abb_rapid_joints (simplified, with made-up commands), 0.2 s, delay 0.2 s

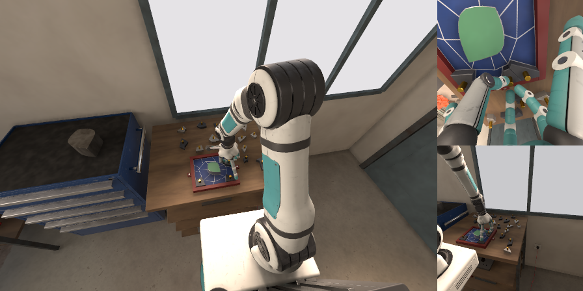R joints -10 23 126 -16 29 89, 486 42 62, 6 -12 -99, 41 -90 14, 16, tips 0 -16 146, 112 -36 130, 10 13 147, -9 13 146, -110 -36 132. Torso joints 725. Base. Camera 16 176 804, 61 -10 -79, -16 -99 0
MoveAbsJ [-10.0,23.4,126.0,-15.7,29.3,89.0], v10, fine, tool0;
g_MoveTo 15.5;
Set_thumb [0.0,-15.5,146.4];
Set_index [112.3,-36.3,129.7];
Set_middle [9.5,13.2,146.7];
Set_ring [-9.0,12.7,146.2];
Set_little [-109.8,-35.6,131.8];
Set_torso [724.6];
Set_base [0.0,0.0,0.0];

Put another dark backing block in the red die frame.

MoveAbsJ [-7.3,24.5,119.1,-9.7,34.3,73.5], v200, fine, tool0;
g_MoveTo 16.0;
Set_thumb [0.0,-14.9,146.4];
Set_index [113.5,-36.5,128.3];
Set_middle [9.5,13.1,146.1];
Set_ring [-8.7,12.5,146.1];
Set_little [-112.4,-36.0,129.3];
Set_base [0.0,0.1,0.0];
